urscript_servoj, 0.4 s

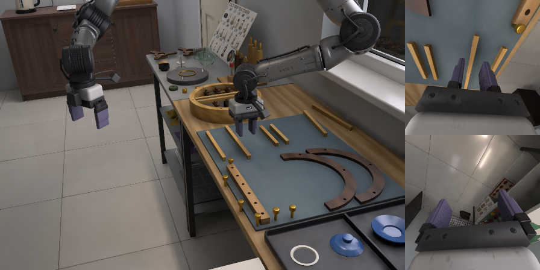R joints 45 14 -59 71 44 -89 45, 558 -85 198, 0 0 -100, 0 100 0, 94. L joints 8 51 -68 117 27 -73 -64, 224 236 95, 0 0 -100, 76 -64 0, 32. Torso joints 549. Base. Camera 1213 772 669, -72 -51 -46, -56 83 -4
servoj([0.7872, 0.2478, -1.0289, 1.2454, 0.7699, -1.5576, 0.7876]) # right
rq_move(0) # right
servoj([0.1432, 0.8866, -1.1800, 2.0403, 0.4632, -1.2662, -1.1187]) # left
rq_move(169) # left
set_torso([0.549])
set_base([0.000, 0.000, 0.0000])

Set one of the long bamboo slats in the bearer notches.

servoj([0.7870, 0.2487, -1.0289, 1.2465, 0.7700, -1.5581, 0.7876]) # right
servoj([0.1336, 0.8516, -1.1928, 1.9861, 0.4374, -1.2400, -1.1216]) # left
set_base([0.000, 0.000, 0.0002])
